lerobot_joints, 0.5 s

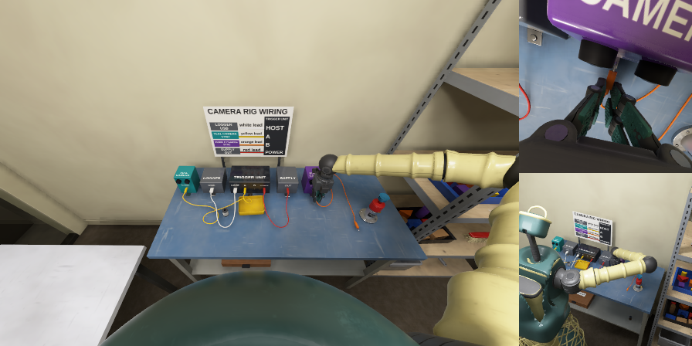R joints 98 55 57 112 -97 -64 57, 665 -293 57, 2 -1 -100, 0 -100 1, 11. Torso joints 728. Base. Camera 131 -1 778, 70 0 -72, 0 -100 0
{"j1.pos": 98.0, "j2.pos": 55.0, "j3.pos": 57.3, "j4.pos": 111.7, "j5.pos": -97.1, "j6.pos": -63.6, "j7.pos": 57.5, "grip.pos": 10, "t1.pos": 728.4, "forward.pos": 0.0, "left.pos": 0.0, "turn_left.pos": 0.0}

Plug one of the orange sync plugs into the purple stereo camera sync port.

{"j1.pos": 98.0, "j2.pos": 54.0, "j3.pos": 57.3, "j4.pos": 109.9, "j5.pos": -96.1, "j6.pos": -63.4, "j7.pos": 56.4, "grip.pos": 0, "t1.pos": 728.4, "forward.pos": -0.1, "left.pos": 0.0, "turn_left.pos": 0.0}
